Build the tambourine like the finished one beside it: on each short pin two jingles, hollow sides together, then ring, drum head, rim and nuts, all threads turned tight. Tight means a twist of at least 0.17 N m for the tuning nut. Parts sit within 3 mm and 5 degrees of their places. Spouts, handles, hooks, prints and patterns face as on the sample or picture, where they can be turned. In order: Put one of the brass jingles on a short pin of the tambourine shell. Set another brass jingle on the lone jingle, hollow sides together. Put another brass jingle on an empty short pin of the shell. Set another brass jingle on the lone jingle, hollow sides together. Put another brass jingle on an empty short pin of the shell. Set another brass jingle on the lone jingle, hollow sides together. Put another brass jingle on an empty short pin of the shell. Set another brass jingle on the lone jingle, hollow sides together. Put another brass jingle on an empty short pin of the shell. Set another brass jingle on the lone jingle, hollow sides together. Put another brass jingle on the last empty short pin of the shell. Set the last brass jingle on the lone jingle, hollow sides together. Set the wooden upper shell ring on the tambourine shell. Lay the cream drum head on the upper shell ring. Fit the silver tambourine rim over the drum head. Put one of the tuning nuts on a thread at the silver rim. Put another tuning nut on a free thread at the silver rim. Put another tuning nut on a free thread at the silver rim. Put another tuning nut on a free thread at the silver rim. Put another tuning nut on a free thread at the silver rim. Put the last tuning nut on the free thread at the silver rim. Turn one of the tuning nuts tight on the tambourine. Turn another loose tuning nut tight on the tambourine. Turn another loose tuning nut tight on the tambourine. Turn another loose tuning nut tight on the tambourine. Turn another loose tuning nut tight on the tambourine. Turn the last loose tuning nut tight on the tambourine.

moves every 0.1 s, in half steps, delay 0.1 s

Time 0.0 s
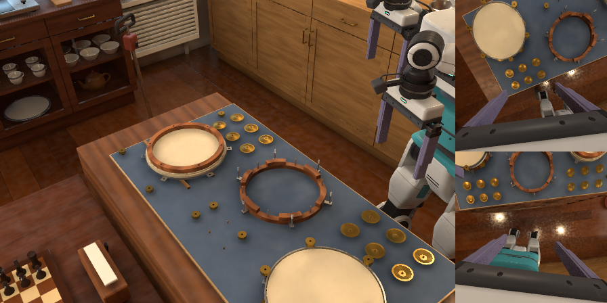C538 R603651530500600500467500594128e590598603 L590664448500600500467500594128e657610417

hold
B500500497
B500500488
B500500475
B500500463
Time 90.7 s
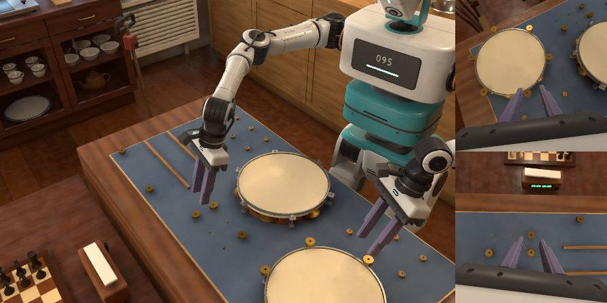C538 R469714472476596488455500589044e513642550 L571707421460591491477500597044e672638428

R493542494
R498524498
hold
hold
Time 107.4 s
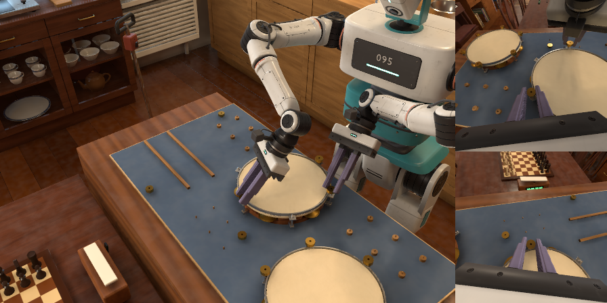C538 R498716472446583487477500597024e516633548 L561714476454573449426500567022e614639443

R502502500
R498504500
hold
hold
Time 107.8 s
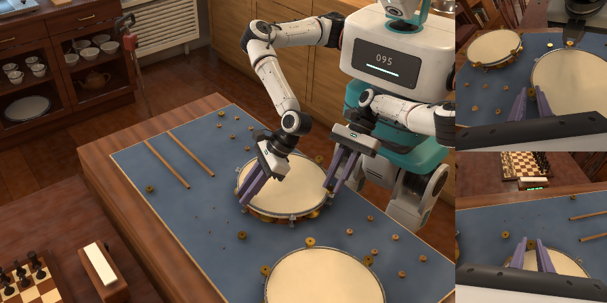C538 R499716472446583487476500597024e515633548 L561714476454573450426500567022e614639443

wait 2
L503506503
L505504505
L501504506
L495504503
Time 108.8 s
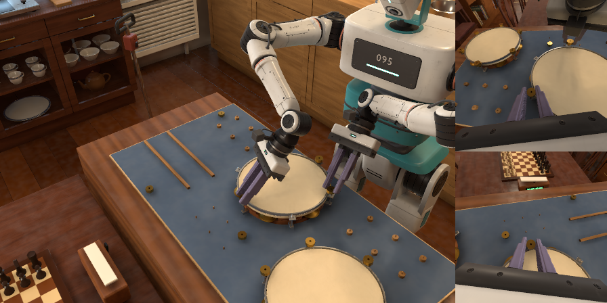C538 R499716472446583487476500597024e515633549 L561715476455574451426500567022e615639443

L504498501
L503500505
L500504502
L498506498
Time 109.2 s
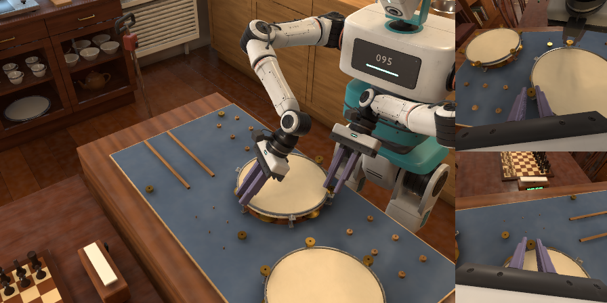C538 R498716472446583487477500597024e515633549 L561715476454574450426500567022e614639443

hold
hold
hold
R500504500 L498504500
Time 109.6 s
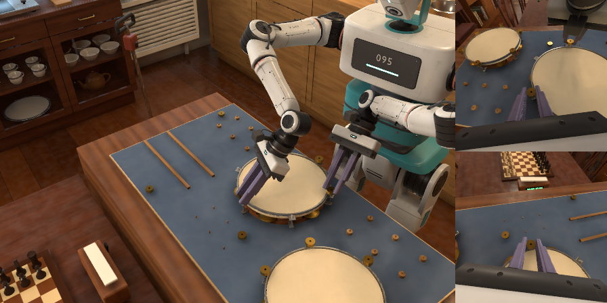C538 R498716472446583487476500597024e515633549 L561716476454574450426500567022e614639443

R500506500502500500512 L498506500500500500514
R500506498
R500502500500500500500 L500500500500500500500
hold
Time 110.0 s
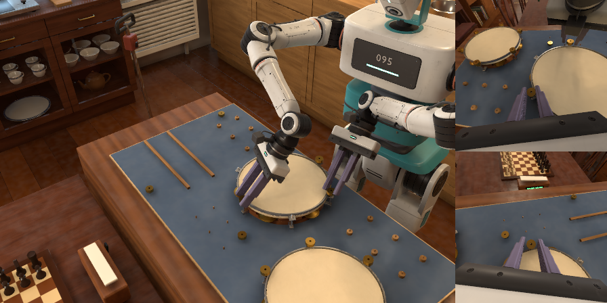C538 R499717472446583487476499597036e516634548 L561716476455574450426500567022e614640443

R500500500
hold
R500496500 L498498500
R491476504 L494478499
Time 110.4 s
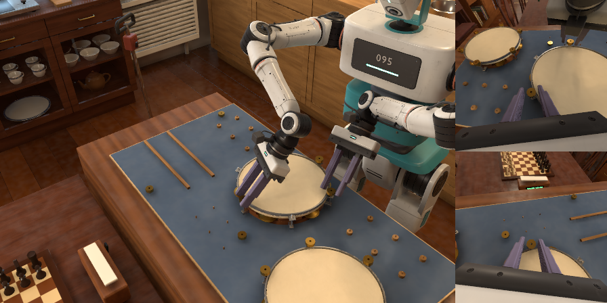C538 R499717472446583487476500597036e515634548 L561716476455574450426500567036e614640443

R477458509500498498500 L483458494502502498500
R448466521501496496500 L455466481505508495500
R419488533501496496508 L425486468506512493508
R401500539501496496500 L410500463508514492500
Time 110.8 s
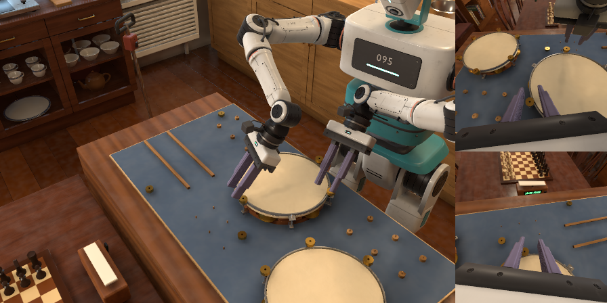C538 R491710475447584486475500597036e513631553 L554710473455576454429500570036e617635442

R401502539501494494500 L408500464508514492500
R403500539501494494500 L410500465508514492500
R405500540501494494500 L410500465508514494500
R403500537501494496500 L408502463506514493500
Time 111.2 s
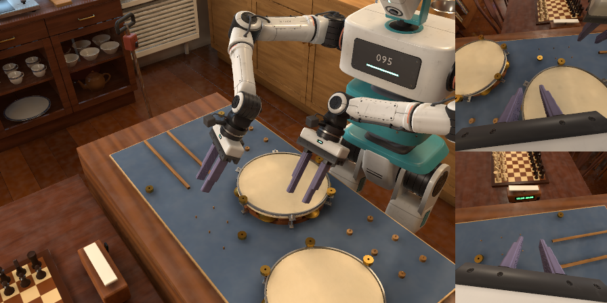C538 R469710484452586485471500596044e507633565 L534710465456582463436500577044e618635441

R403500537501494496500 L408502463506514491500
R403500539503496497500 L410502465506516491500
R403502539503496497500 L409502467506516491500
R406504536501494496500 L411508467506514493500
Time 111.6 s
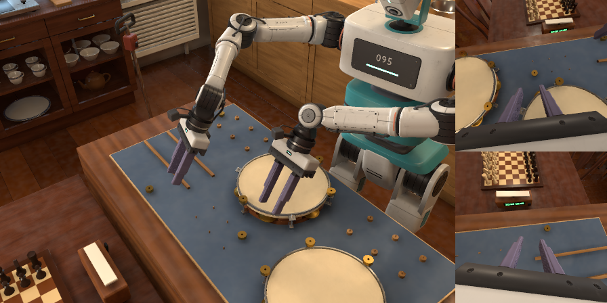C538 R448711492455588485467500594044e504636571 L514710457458586472445501583044e612638445

R410512537501494496500 L419516469506512493500
R428530529501496496500 L438536476503510495500
R450548519502496498500 L458552484503506497500
R473550510 L477552493500504498500
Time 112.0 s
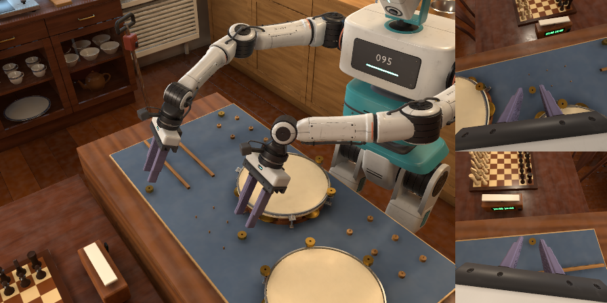C538 R430715499460590484464501593044e504643569 L499715450461590479451500587044e600645456

R489542504 L492542498
R498524500 L498524502
hold
hold
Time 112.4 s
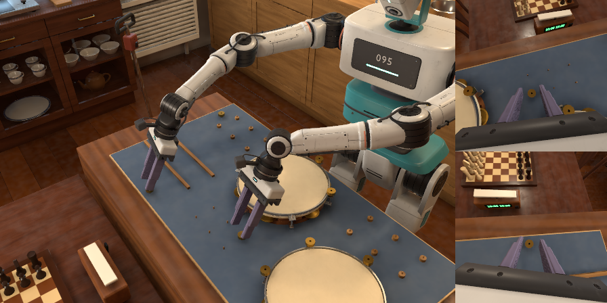C538 R428723500459590484463500593044e504649566 L497722449461590479453500588044e597651460

hold
hold
R499512496 L504514501
R499526494 L504528501
R501530494 L502532500
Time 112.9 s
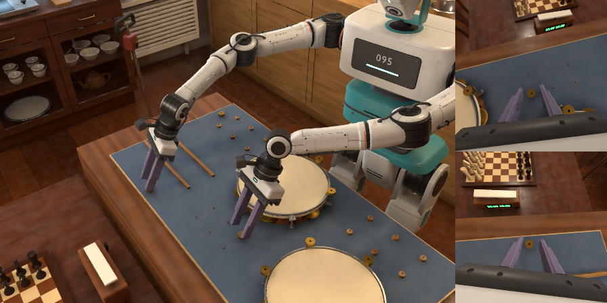C538 R428724500459590484463500593044e505650566 L497723450461590479453500588044e597652460

R500524498 L500524500
R500512500 L502512502
hold
R500500500 L500500500
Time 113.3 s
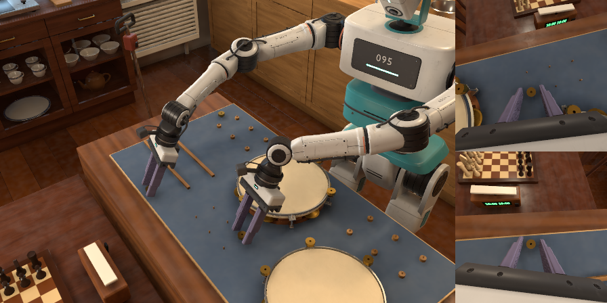C538 R428729499459590484463500593044e505653564 L497729450461590479452500588044e597654460

R500500500498500500470 L498500498500500500470
hold
hold
R500500500
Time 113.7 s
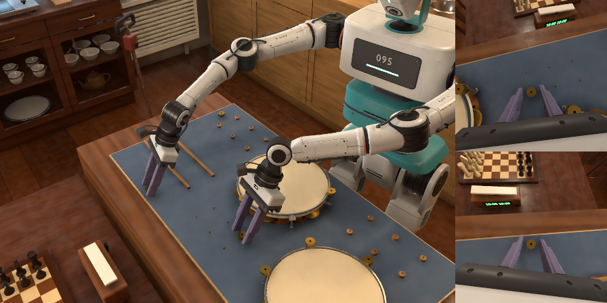C538 R428729499459590483463500593044e505653564 L497729450461590479452500588044e597654460

hold
hold
R500496500 L500498500
R500470500 L500486500
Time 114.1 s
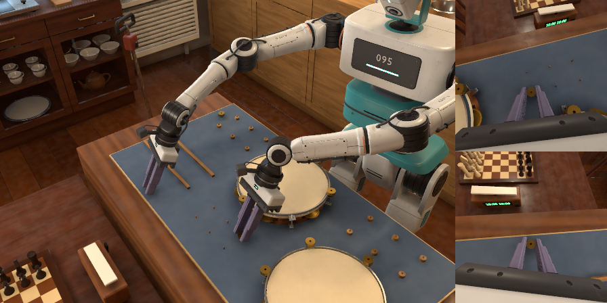C538 R428729499459590483463500593024e505653565 L497729450461590479452500588024e597654460

R506440501 L502470500
R528422504 L506450501
R552422508e486432550 L510440502
R580446510e490436561 L523440505
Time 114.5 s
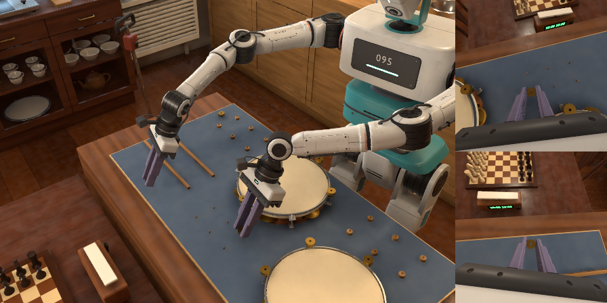C538 R430718499459590483463500593024e503646569 L498723450461590479453500588024e598651459

R599476515e492456562 L539448509
R607494516 L553464510
R609500515 L563480512
R609502515 L567492513
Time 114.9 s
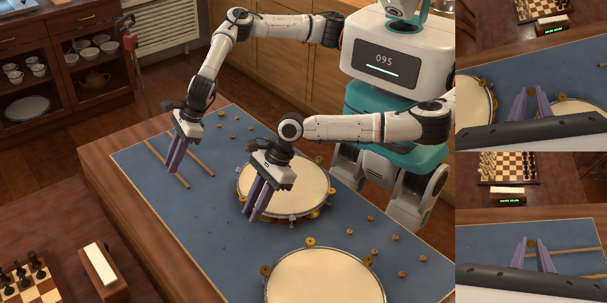C538 R450710502458589483463500593024e502635583 L505712452461589479452500588024e605643451

R609500515 L567498513
R609502515 L566500515
R608502514 L564502515
R604502513e505482497 L557504511
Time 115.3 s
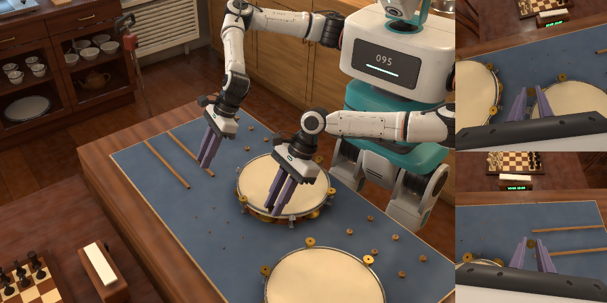C538 R474710505459589483463501593024e502632590 L520710455461589479452500588024e616639442

R596504512 L545504508
R572508510 L531508507
R546512506 L518510504
R522510501
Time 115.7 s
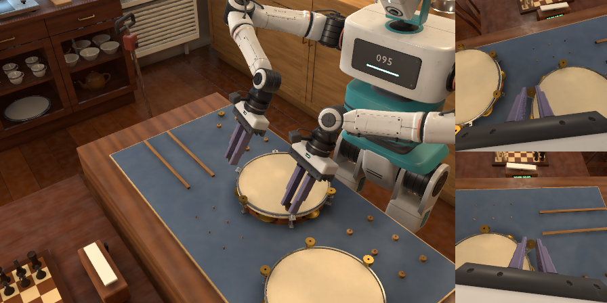C538 R493711508458589483463500593024e503629589 L530711457461590479452500588024e622638438

R508504500 L502502500
R502500500500500498500
hold
hold
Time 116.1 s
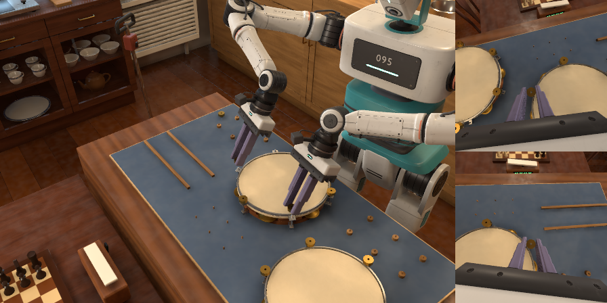C538 R496712509459590483463500593024e503629588 L531712457461590479452500588024e623638438

R499508496 L498506498
R501514494502500500500 L501510494
R501514496 L501512496
R500512498 L500512498
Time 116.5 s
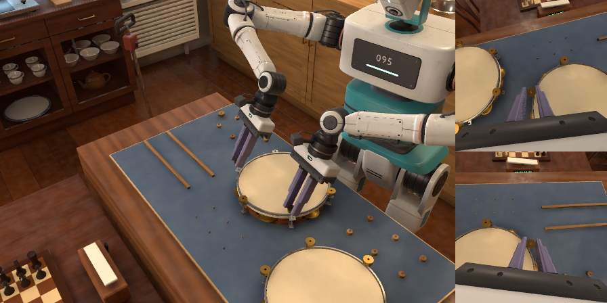C538 R496714508460590484463500593024e503630587 L531713457461590479453500588024e623639437

R500512500 L500512500
R500510500 L500510500
R500506500 L500506500
hold
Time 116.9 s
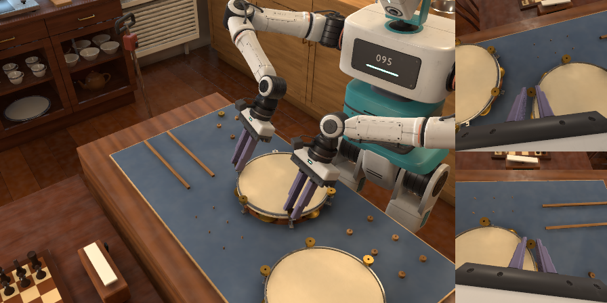C538 R496716508460590484463500593024e502631586 L531716457461590479452500588024e623640437

hold
hold
R500502500 L500504500
R500506500500500500512 L500506500502500500512
hold
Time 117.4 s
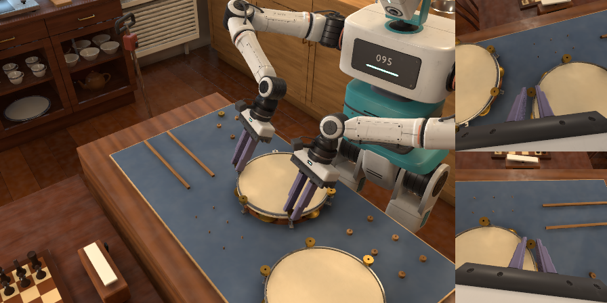C538 R496717508460590484463500593024e502631586 L531717457461590479453500588024e623640437

L500502500500500500500
hold
hold
hold
R500496500 L500498500
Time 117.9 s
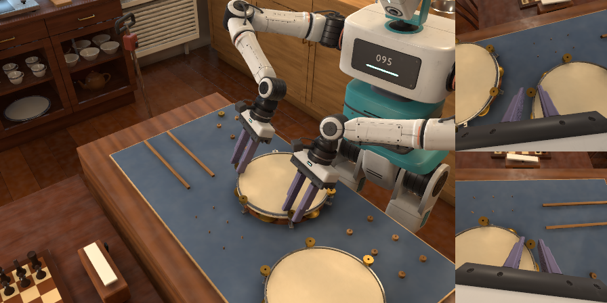C538 R496717508460590484463500593036e502631586 L531717457461590479452500588036e623641437

R498476510 L500488500
R497456524500502498500 L500478500
R493466558502502492500 L502472502503496497500
R489488592505504487508 L502472502504492493508
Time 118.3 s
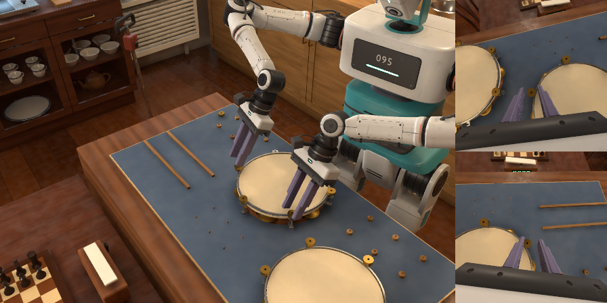C538 R496711511460591485463500593036e503629590 L531714457462590480452500588036e623640437

R485500609506504485500 L500480502504488491500
R485500609506504485500 L500492502507486487500
R485500609507504485500e527524607 L502498500509486488500
R485502609507504485500e535528600 L502500502509488488500
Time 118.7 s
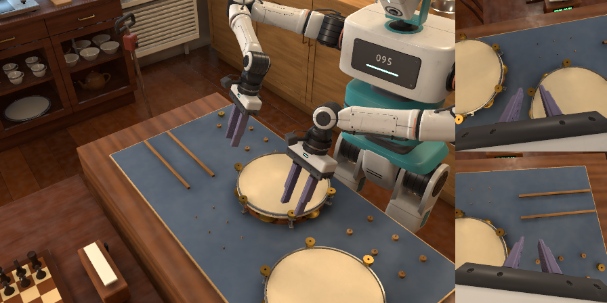C538 R493711535470595489466501594044e505633613 L531711457471594481444500583044e620637439

R488502608507504485500 L502500500507486487500
R488502608506504485500 L500500502507486489500
R485500609506504485500 L500500502509486490500
R485500609507504485500 L502500502510486490500
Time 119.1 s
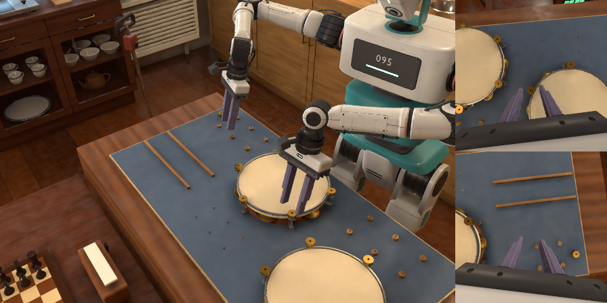C538 R490711558481598493468501595044e513642635 L531711457481597484436500577044e615638442

R485500609507504485500 L502500500510486490500
R484500607507504485500 L502502500509486490500
R484504607507504487500 L500500502509486490500
R485510603505504487500 L500500502510488490500
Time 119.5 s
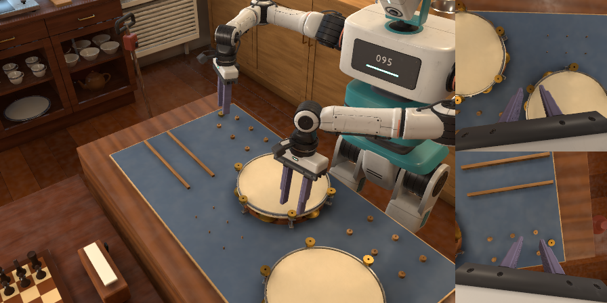C538 R486711582492600497471501596044e525652649 L532711458490599490428500570044e612639445

R487530583505504489500e530530519 L502500500510488490500
R493550558506502493500 L502500500510486490500
R495552530505500497500 L500502500510488492500
R497544514 L500502502508490494500
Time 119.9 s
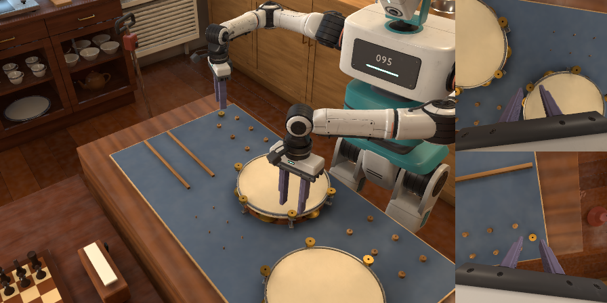C538 R484719598500600500472500596044e533659654 L532711458498600498422500562044e608640448

R498524502
R500508500
L500500500500500500500
hold
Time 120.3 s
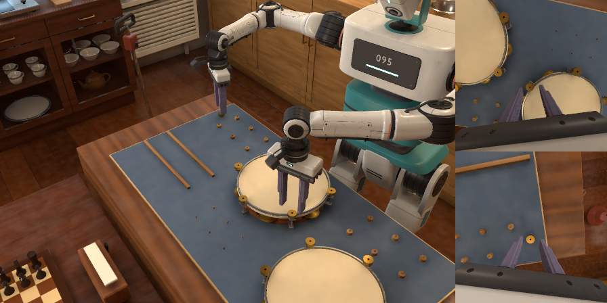C538 R484723598500600501472499596044e533659655 L532711458500600500420500560044e606641449

hold
R498514498
R499528496498500500500
R498530498
R500522500
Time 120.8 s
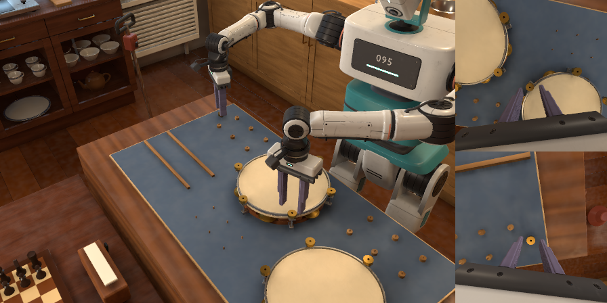C538 R484726598500600500472500596044e533659655 L532711458500600500420500559044e606641450

R500512500
R500504500
hold
R500500500500500500470
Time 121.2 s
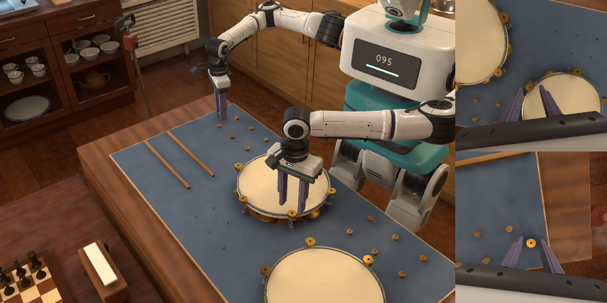C538 R484729598500600500472500596044e533658655 L532711458500600500420500560044e606641450

hold
hold
hold
hold
hold
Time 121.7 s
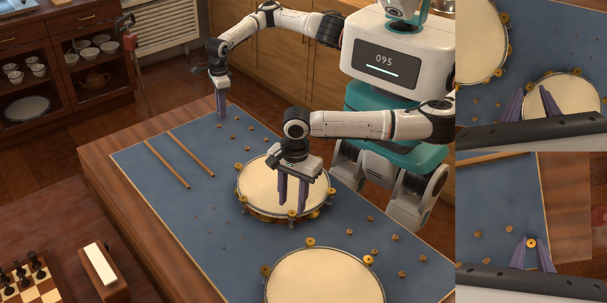C538 R484729598500600500472500596024e533658655 L532711458500600500420500559044e606641450

R500494500
R500470498
R503442495
R510428482
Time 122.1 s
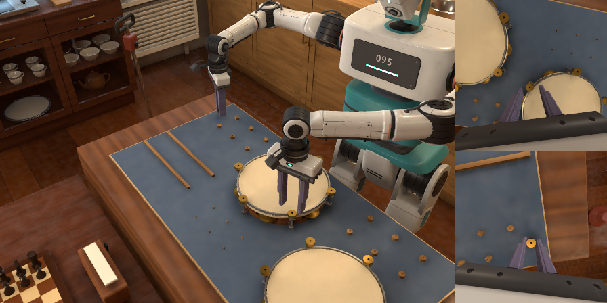C538 R484725598500600500472500596024e533658655 L532711458500600500420500559044e606641450

R520428466
R528448451
R533472444
R534490442
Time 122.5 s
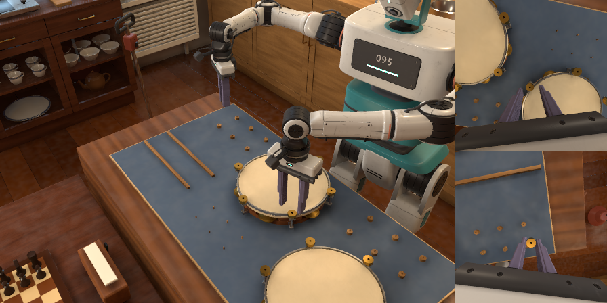C538 R489712590500600500472500596024e530656653 L532711458500600500420500559044e606641450

R532498442
R531502444
R531502444
R531500446
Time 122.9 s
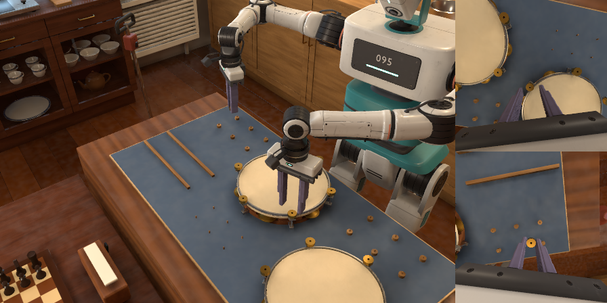C538 R496712577500600500472500596024e524651648 L532711458500600500420500559044e606641450

R531500446
R531500444
R531500444e471468458
R531500444e471462456
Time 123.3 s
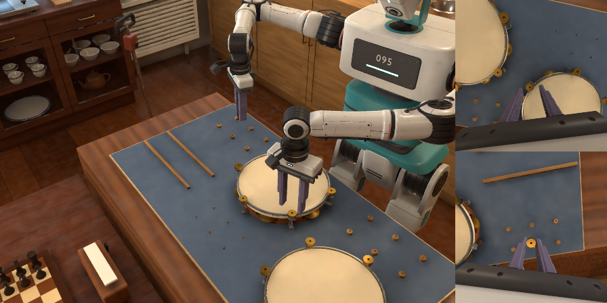C538 R503712565500600500472500596024e517646640 L532711458500600500420500559044e606641450

R531498446e472470453
R531500446e473474449
R531500444e474470443
R531500444
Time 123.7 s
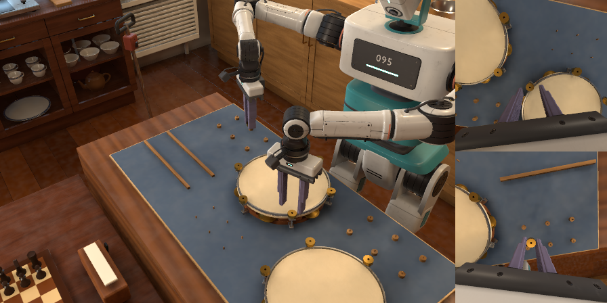C538 R510712553500600500472499596024e510639629 L532711458500600500420500559044e606641450

R531500446
R531500446
R531500444
R531500444
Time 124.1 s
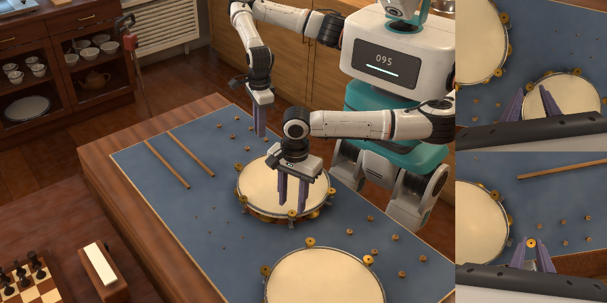C538 R517712541500600500472500596024e506633616 L532711458500600500420500559044e606641450

R531500446
R528500451
R523500462e498484454
R513500478
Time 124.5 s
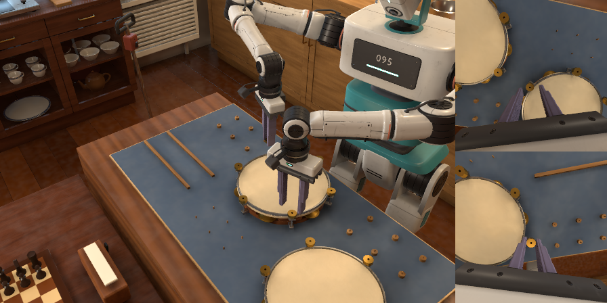C538 R523712530500600500472500596024e503630602 L532711458500600500420500559044e606641450

L500498500
hold
hold
R500500500
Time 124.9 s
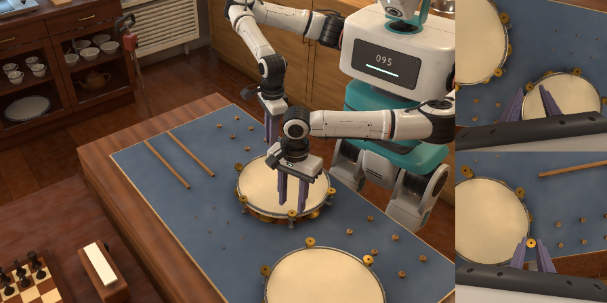C538 R524712528500600500472500596024e503628599 L532711458500600500420500560044e606641450

hold
hold
R506506499
R515510499
R516512500
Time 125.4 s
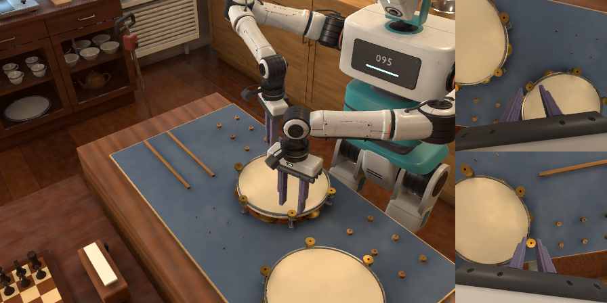C538 R525713528500600500472500596024e503628598 L532711458500600500420500559044e606641450

R512510501
R506510501
R502510500
R502512500
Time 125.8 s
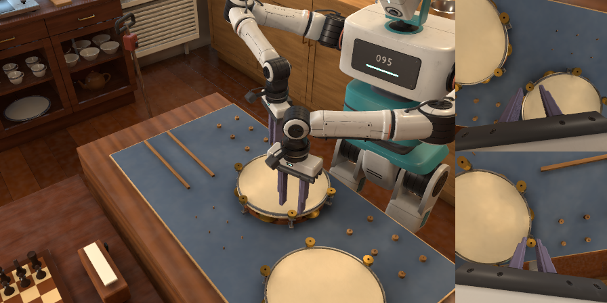C538 R527715528500600500472500596024e503629597 L532711458500600500420500559044e606641450

R500512500
hold
hold
hold
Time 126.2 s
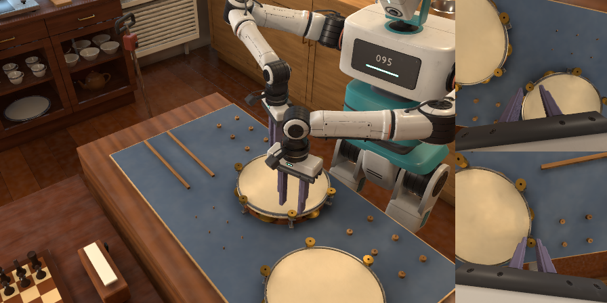C538 R527717528500600500472500596024e503630597 L532711458500600500420500559044e606641450

R500502500
R500506500500502500512
hold
hold
R500500500
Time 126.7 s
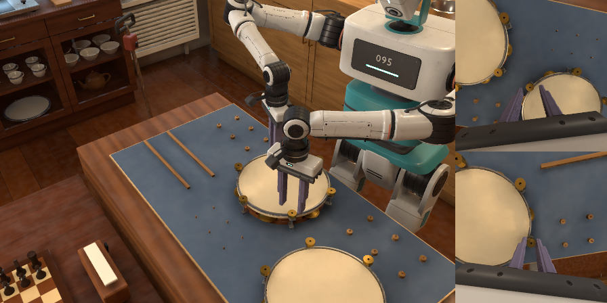C538 R527718528500600500473500596027e502630596 L532711458500600500420500559044e606641450

hold
hold
R500498500500498500508 L500502500500496500500
R500488500500492500500 L502506498500476500500
R500478500500486500500 L503510497500450500500
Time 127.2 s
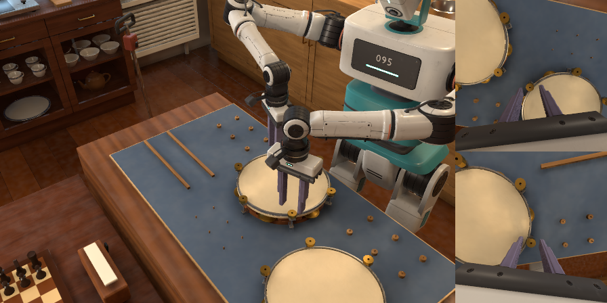C538 R527718528500600500472500596044e502630596 L532711458500600500419500559044e606641450

R500478500500476500500 L503510495500420500500
R500482500500470500500 L503508497500400500500
R500490500500468500500 L500504498500390500500
R500496500500468500500 L500500500500388500500
